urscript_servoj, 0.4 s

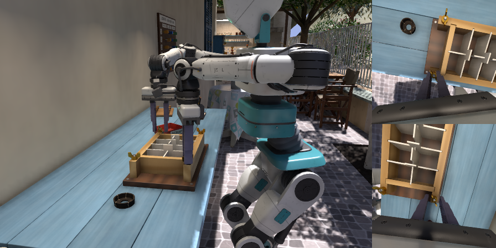R joints 102 3 -100 74 -76 84 -8, 479 38 87, 0 0 -100, 98 -21 0, 36. L joints 120 74 -117 116 97 -88 44, 391 359 88, 1 0 -100, 8 -100 0, 17. Torso joints 286. Base. Camera 440 1127 403, -6 -96 -26, -100 6 -1
servoj([1.7793, 0.0452, -1.7497, 1.2881, -1.3270, 1.4684, -0.1482]) # right
rq_move(184) # right
servoj([2.0895, 1.2937, -2.0420, 2.0164, 1.6987, -1.5292, 0.7705]) # left
rq_move(221) # left
set_torso([0.286])
set_base([0.000, 0.000, 0.0000])

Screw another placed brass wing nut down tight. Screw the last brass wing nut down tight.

servoj([1.7823, 0.0449, -1.7481, 1.2877, -1.3243, 1.4714, -0.1366]) # right
servoj([2.0891, 1.2879, -2.0424, 2.0185, 1.6992, -1.5384, 0.7600]) # left
rq_move(254) # left
set_base([0.000, 0.000, 0.0003])
